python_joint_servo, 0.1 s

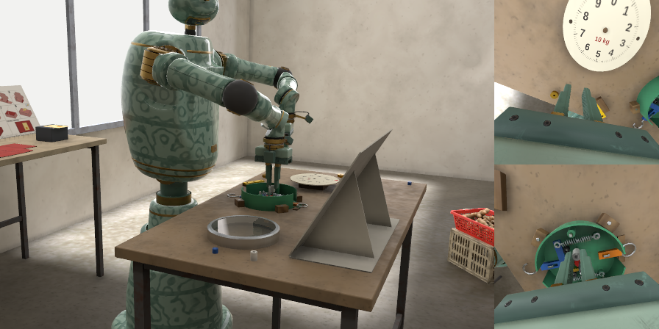R joints 84 28 -106 111 96 -88 33, 380 -87 56, 0 0 -100, 99 -16 0, 14. L joints 85 46 -99 125 103 -97 114, 367 174 106, 0 1 -100, 6 -100 -1, 22. Torso joints 344. Base. Camera 707 -1673 458, -25 95 -21, 97 26 2
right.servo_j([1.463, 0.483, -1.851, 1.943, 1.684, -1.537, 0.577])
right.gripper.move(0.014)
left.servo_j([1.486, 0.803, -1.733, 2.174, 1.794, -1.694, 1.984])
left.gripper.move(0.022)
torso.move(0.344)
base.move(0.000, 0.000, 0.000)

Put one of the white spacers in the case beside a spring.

right.servo_j([1.457, 0.484, -1.852, 1.941, 1.676, -1.534, 0.574])
right.gripper.move(0.008)
